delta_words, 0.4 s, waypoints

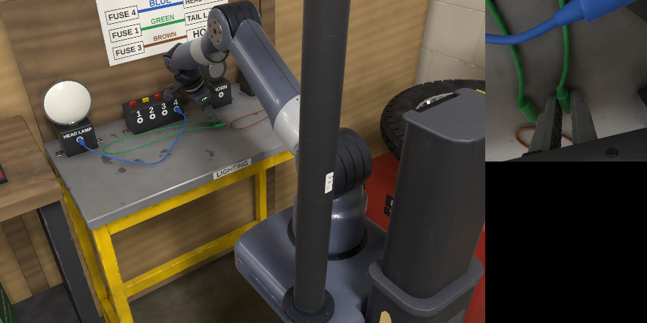R -117 676 1246, 35 92 15, -40 0 92, 13. Base. Camera 1541, -2 56 83, 100 4 0

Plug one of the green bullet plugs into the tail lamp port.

R up 13 ccw 2 close 12 B500500500
